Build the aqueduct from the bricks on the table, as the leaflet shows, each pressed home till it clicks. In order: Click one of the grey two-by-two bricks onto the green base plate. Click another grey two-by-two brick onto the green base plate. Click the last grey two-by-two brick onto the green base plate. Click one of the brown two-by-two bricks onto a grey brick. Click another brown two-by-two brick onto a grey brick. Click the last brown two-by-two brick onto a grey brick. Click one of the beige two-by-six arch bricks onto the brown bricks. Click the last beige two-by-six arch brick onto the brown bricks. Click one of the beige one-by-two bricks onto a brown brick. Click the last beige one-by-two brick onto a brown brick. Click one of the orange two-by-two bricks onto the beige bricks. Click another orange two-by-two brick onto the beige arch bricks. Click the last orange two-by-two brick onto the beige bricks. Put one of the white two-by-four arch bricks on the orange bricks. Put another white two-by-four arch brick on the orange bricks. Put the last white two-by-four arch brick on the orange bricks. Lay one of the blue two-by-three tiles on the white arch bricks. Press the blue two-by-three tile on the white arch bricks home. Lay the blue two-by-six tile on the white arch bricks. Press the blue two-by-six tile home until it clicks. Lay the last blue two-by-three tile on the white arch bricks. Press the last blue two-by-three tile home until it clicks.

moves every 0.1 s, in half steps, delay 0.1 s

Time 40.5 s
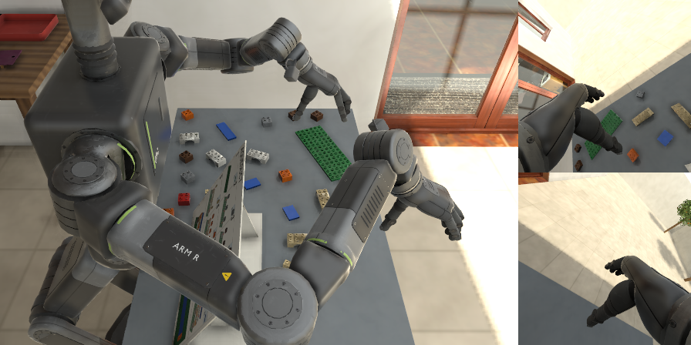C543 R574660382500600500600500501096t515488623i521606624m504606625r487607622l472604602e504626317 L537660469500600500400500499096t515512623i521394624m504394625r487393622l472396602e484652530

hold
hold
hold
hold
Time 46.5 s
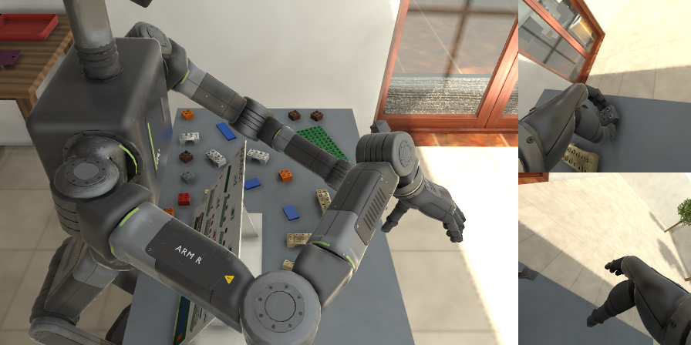C543 R574660382500600500600500501096t515488623i521606624m504606625r487607622l472604602e505626317 L571726448500600500424500435037t515479624i524427625m506426625r490460566l479461559e494674486

L499496501t500501500
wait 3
Lt500497500i500503500m500503500
L499500501t500491500i500508500m500508500
Lt500488500i500512500m500512500
L497500500t500496500i500502500m500502500
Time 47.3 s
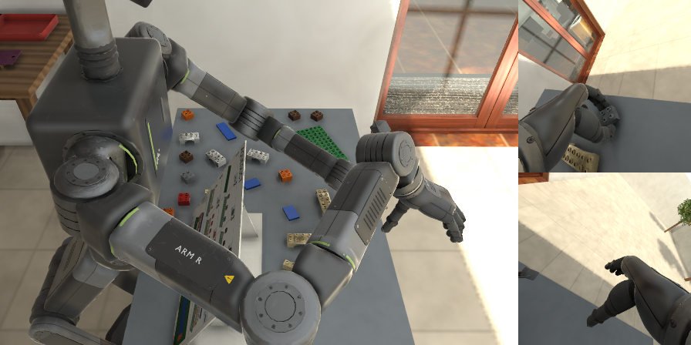C543 R574660382500600500600500501096t515488623i521606624m504606625r487607622l472604602e505626317 L571726448500600500424500434030t515476625i524431625m506431625r490460566l478461560e494674486

L497500500t502486496i499505498m500505497r500500498l501500498
Lt503473491i498510496m500510495r500500497
Lt503470488i498514495m499513494r500500497l501500497
Lt503472490r500500497
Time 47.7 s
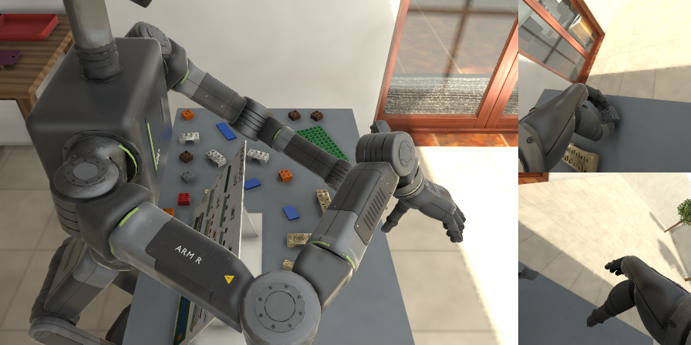C543 R574660382500600500600500501096t515488623i521606624m504606625r487607622l472604602e505626317 L571727448500600500424500435026t515473624i524432625m507432625r490460564l479461558e493674486

L499494501t503471489i498516495m499516494r500500497l501500497
L499470501r500500497
L499446507499502499500m500515495r500500497l500500498
L493444538499508499500r500499497l500500498
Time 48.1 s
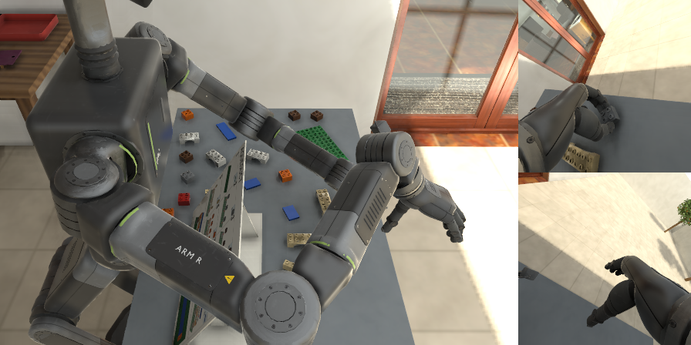C543 R574660382500600500600500501096t515488623i521606624m504606625r487607622l472604602e505626317 L571725448500600500424500435026t515473624i523432625m506432625r490460561l479461555e494674486

L487458572500514500500e486486582
L483476596500516500500m499515494r500499498l500499498e473486598
L481488603500518500500e463486599
L481496606499518501500
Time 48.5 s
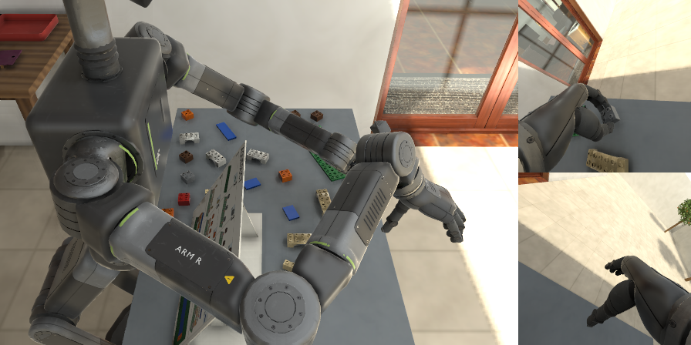C543 R574660382500600500600500501096t515488623i521606624m504606625r487607622l472604602e505626317 L568716463501600500418501442026t515473624i523432625m506432625r491459557l479460552e488671507

L483496605500518500500r499499499l500499499
L481500606500518500500
L483504602500518500500
L484510592500518500500t502471489r500498499l500499500
